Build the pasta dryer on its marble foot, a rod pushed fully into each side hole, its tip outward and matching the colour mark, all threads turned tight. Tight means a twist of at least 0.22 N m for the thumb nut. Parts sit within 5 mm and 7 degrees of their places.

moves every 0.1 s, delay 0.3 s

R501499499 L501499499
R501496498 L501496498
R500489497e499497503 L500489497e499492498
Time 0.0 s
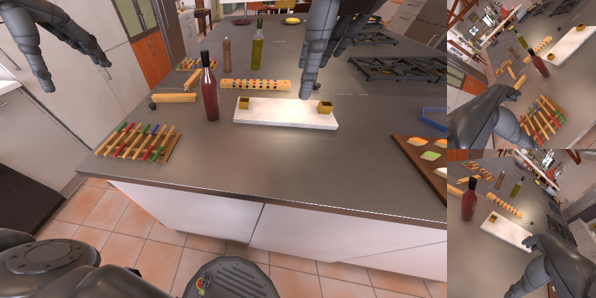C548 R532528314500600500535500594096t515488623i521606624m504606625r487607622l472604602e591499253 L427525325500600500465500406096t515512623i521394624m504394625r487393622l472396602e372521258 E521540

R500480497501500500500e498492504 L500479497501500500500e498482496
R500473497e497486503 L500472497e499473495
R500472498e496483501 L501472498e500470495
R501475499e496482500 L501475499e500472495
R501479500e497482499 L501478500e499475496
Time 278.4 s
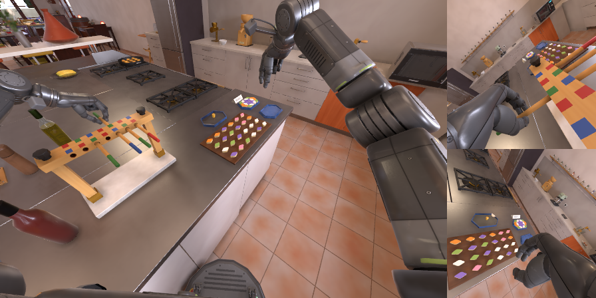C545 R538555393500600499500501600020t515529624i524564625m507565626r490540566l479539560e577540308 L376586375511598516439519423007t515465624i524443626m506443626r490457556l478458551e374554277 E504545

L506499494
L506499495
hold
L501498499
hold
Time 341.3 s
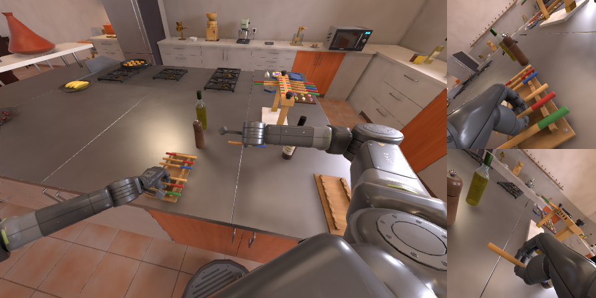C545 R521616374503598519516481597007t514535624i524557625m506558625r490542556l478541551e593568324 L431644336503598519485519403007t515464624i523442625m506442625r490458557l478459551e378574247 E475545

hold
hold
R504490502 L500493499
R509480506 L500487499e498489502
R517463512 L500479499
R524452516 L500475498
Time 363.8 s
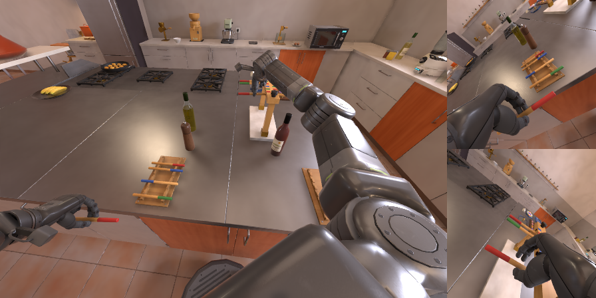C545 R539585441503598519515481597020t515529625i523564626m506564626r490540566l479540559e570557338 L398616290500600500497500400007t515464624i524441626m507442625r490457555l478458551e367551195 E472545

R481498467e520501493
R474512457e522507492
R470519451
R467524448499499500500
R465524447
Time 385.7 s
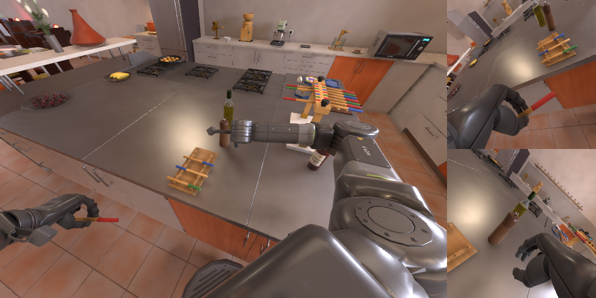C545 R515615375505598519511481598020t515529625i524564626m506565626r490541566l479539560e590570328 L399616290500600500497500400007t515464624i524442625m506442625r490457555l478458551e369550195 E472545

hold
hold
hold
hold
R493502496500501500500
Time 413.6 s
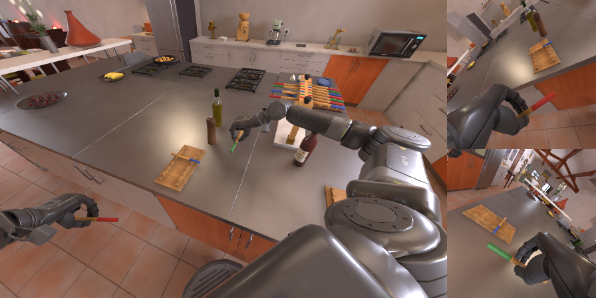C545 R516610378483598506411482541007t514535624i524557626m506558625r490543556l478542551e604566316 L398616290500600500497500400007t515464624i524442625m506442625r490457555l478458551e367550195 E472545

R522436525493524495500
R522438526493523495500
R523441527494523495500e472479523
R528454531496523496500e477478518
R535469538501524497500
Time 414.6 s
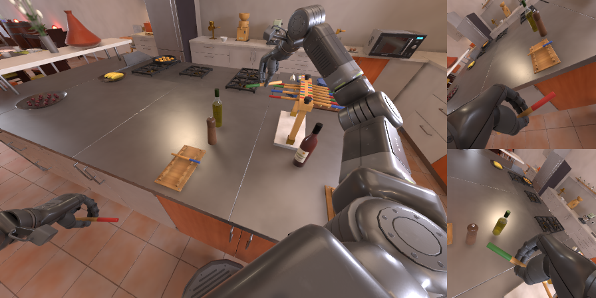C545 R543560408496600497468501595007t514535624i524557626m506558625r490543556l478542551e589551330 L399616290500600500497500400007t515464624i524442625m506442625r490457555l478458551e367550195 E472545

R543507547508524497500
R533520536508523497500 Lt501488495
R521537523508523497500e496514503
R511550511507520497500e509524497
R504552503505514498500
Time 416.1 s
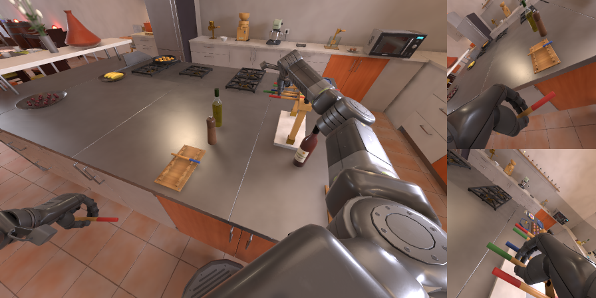C545 R572586440509598517538481590007t514535624i524557626m506558625r490543556l478542551e580558334 L398616290500600500497500400007t515464624i524442625m506442625r490457555l478458551e367550195 E472545

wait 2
R500498498
R501498498500500501500
R503498497501500502500
R505498497501500502500
R506498496
R506499496
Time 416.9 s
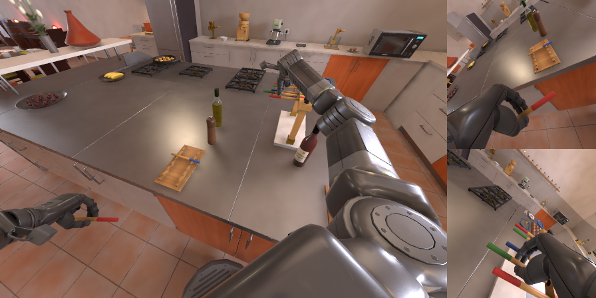C545 R572586440508598517538481590007t514535624i524557626m506558625r490543556l478542551e580558334 L398616290500600500497500400007t515464624i524442625m506442625r490457555l478458551e367550195 E472545

R506499496
R505499497
R506498496
R506498496
R506498496
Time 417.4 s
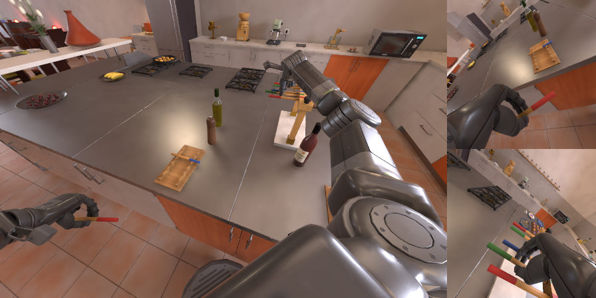C545 R575586439506598518538481590007t514535624i524557626m506558625r490543556l478542551e583558333 L398616290500600500497500400007t515464624i524442625m506442625r490457555l478458551e367550195 E472545

R505499496
R505499496
R506498496 Lt501489497
R506498496
R506498496
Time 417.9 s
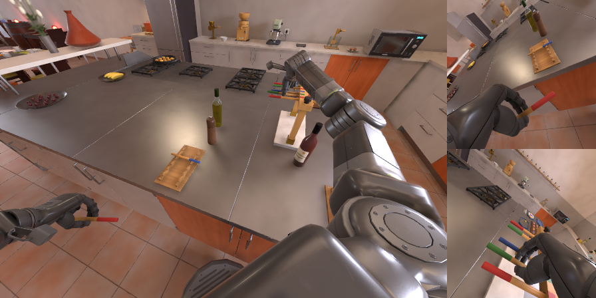C545 R578586438506598518538481590007t514535624i524557626m506558625r490543556l478542551e585558331 L398616290500600500497500400007t515464624i524442625m506442625r490457555l478458551e367550195 E472545

R505498497
R504498497
hold
R499498499
R499498499
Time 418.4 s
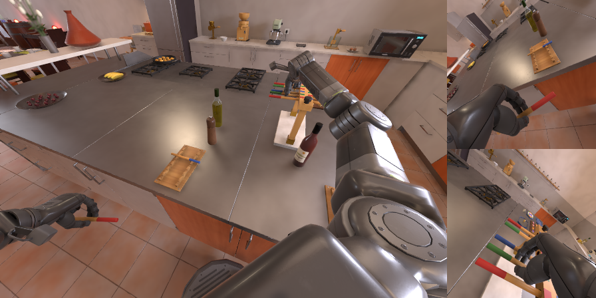C545 R580586436506598518538481590007t514535624i524557626m506558625r490543556l478542551e588558330 L398616290500600500497500400007t515464624i524442625m506442625r490457555l478458551e367550195 E472545

hold
hold
Rt501513496i499492497m500496499
Rt501511497i499493498
Rt500505499i499497499m500498499
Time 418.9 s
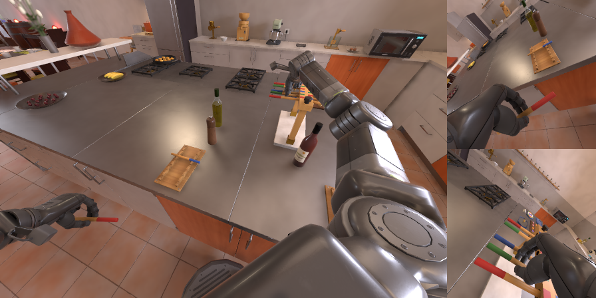C545 R581586436506598518538481590007t514535624i524557626m506558625r490543556l478542551e588558330 L398616290500600500497500400007t515464624i524442625m506442625r490457555l478458551e367550195 E472545

Rt500499500i500501500m500500499
Ri500502500m500501500
Rt500499500i500502500m500502500
Rt500498500i500503500m500503500
Rt500496500i500505500m500504500r500500501
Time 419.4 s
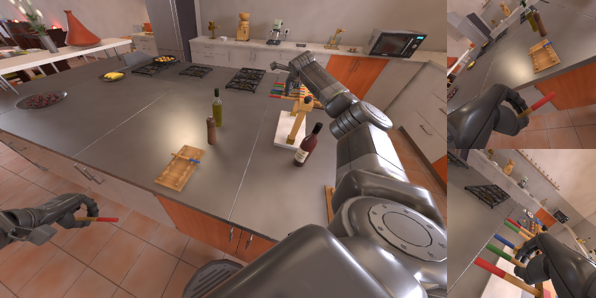C545 R581586436507598518538481590010t514534625i524558626m506559625r490543556l478542551e588558330 L398616290500600500497500400007t515464624i524442625m506442625r490457555l478458551e367550195 E472545

Rt501496500m500504500r500499502l501498503
Rr500498506l501498505
Rt501499500r500499504l500499504
Rr501497504l500500502
Rr500498504l500500502
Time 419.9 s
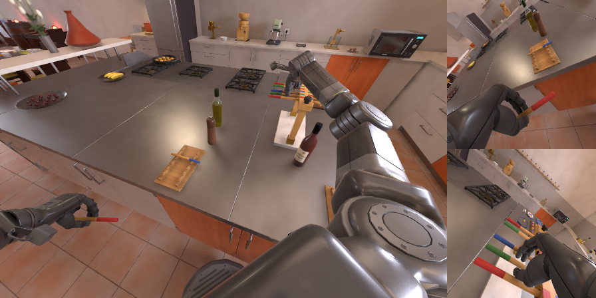C545 R581586436507598518538481590019t514530625i524563626m506564626r490542558l479540553e588558330 L398616290500600500497500400007t515464624i524442625m506442625r490457555l478458551e367550195 E472545

hold
Rr500500502
Rr500501501l500500502
R499494499r500501501
R499488498r500501501
R496478497l501500501
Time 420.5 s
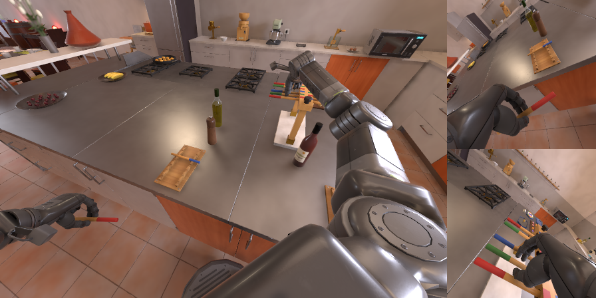C545 R581586436506598518538481590020t515529625i524564626m506564626r490539564l478540557e588558330 L398616290500600500497500400007t515464624i524442625m506442625r490457555l478458551e367550195 E472545

R491471495
R477470488
R462473482
R449477476500499500500
R444480474e494494504
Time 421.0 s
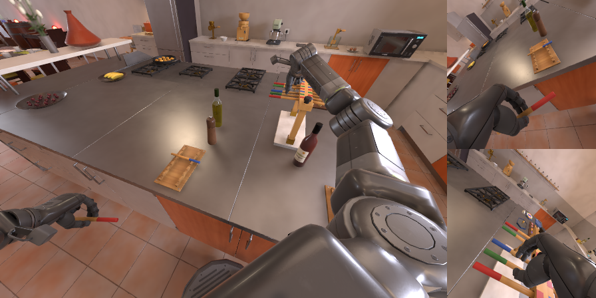C545 R579579436506598518539481590020t515529625i524564626m506564626r490540566l479539559e587556331 L398616290500600500497500400007t515464624i524442625m506442625r490457555l478458551e367550195 E472545

R441482472
R441482472
R440482472
R441482473
R441483472499499500500
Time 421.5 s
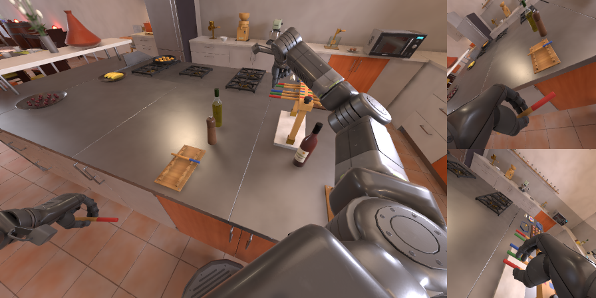C545 R555568425506598519538480591020t515529625i524564626m506564626r490540566l479539559e585554332 L398616290500600500497500400007t515464624i524442625m506442625r490457555l478458551e367550195 E472545

R441484472e468489511
R444493473
R448506475
R452524478
R456538480500499500500
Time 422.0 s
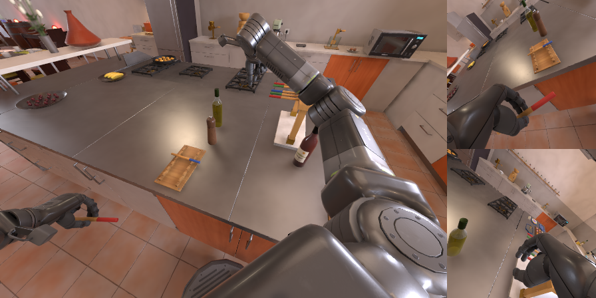C545 R523559410506598518537481591020t515529625i524564626m506564626r490540566l479539559e568550339 L399616290500600500497500400007t515464624i524442625m506442625r490457555l478458551e367550195 E472545

R459545481
R460548480
R460547480e476521501
R459547480e473520500
R459547481e469520499
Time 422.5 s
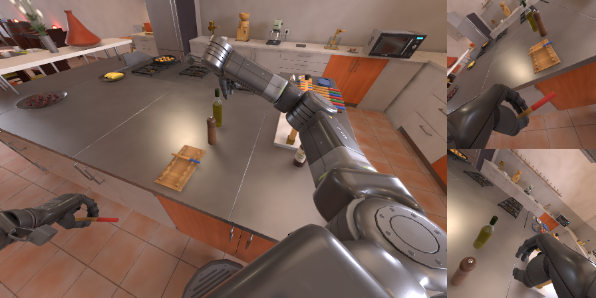C545 R501573400507598518536481591020t515529625i524564626m506564626r490540566l479539559e558557341 L399616290500600500497500400007t515464624i524442625m506442625r490457555l478458551e368550195 E472545

R459548481499499500500
R459548481
R460547481
R459547480
R459548480
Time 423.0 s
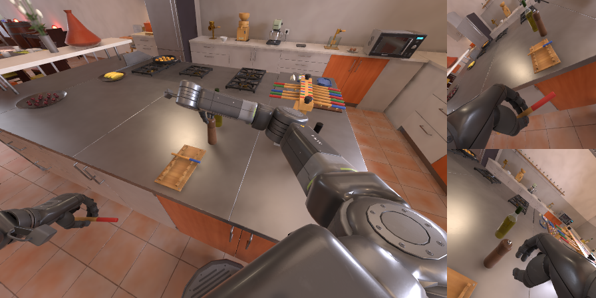C545 R480597391507598518536481591020t515529625i524564626m506564626r490540566l479539559e544568340 L399616290500600500497500400007t515464624i524442625m506442625r490457555l478458551e368550195 E472545

R461546481e462519484
R464543483500499500500e463516483
R471533486e470512485
R480524490
R491511495
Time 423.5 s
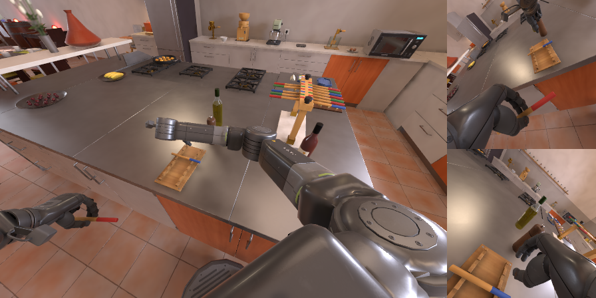C545 R459622381507598517536481592020t515529625i524564626m506564626r490540566l479539559e525580334 L399616290500600500497500400007t515464624i524442625m506442625r490457555l478458551e368550195 E472545

hold
hold
hold
hold
hold
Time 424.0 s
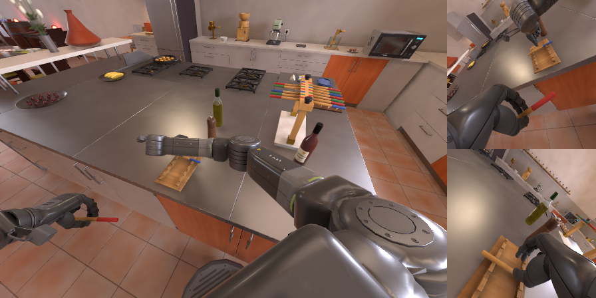C545 R450633377507598518535481592020t515529625i524564626m506564626r490540566l479539559e516584329 L399616290500600500497500400007t515464624i524442625m506442625r490457555l478458551e368550195 E472545

hold
R502499500
R503499501
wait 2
R501499499
hold
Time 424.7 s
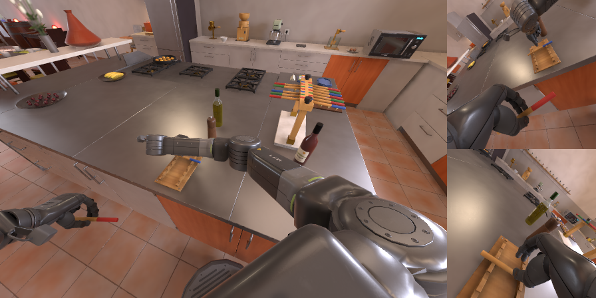C545 R450633377507598517535481592020t515529625i524564626m506564626r490540566l479539559e516584329 L399616290500600500497500400007t515464624i524442625m506442625r490457555l478458551e368550195 E472545

R501503499
R501514500501500500500
R501523500
R501524499
R501518500
R501510500
R501503500
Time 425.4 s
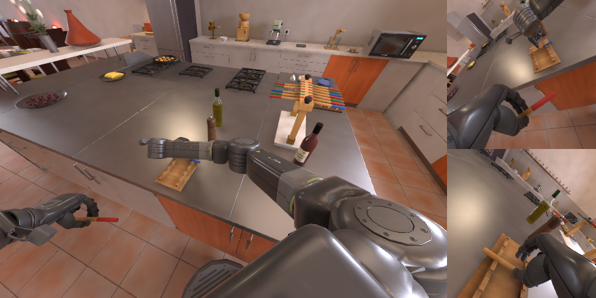C545 R450638377507598518535481592020t515529625i524564626m506564626r490540566l479539559e515586328 L399616290500600500497500400007t515464624i524442625m506442625r490457555l478458551e368550195 E472545

hold
Rt500503500i500497500m500498500
Rt500506500i500494500m500494500
Rt500506500i500494500
R501500499t500506500i500494500m500494500
